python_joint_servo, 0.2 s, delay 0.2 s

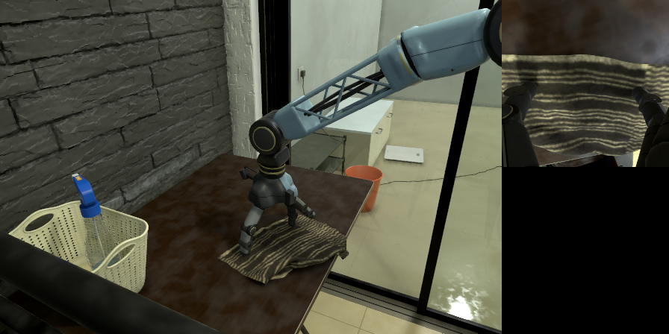R joints 8 79 6 44 -10 53 106, 982 -104 751, 7 -3 -100, -32 -95 1, 142, tips 0 -84 176, 30 125 157, 0 81 178, -30 124 158. Torso joints 546. Camera 632 565 1299, 46 -78 -43, -87 -49 -5
arm.servo_j([0.147, 1.374, 0.113, 0.775, -0.166, 0.929, 1.858])
arm.gripper.move(0.142)
arm.move_thumb(0.000, -0.084, 0.176)
arm.move_index(0.030, 0.125, 0.157)
arm.move_middle(0.000, 0.081, 0.178)
arm.move_ring(-0.030, 0.124, 0.158)
torso.move(0.546)

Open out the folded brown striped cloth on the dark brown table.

arm.servo_j([0.146, 1.388, 0.111, 0.765, -0.165, 0.926, 1.861])
arm.move_index(0.030, 0.124, 0.157)
arm.move_middle(0.000, 0.081, 0.179)
arm.move_ring(-0.030, 0.125, 0.157)
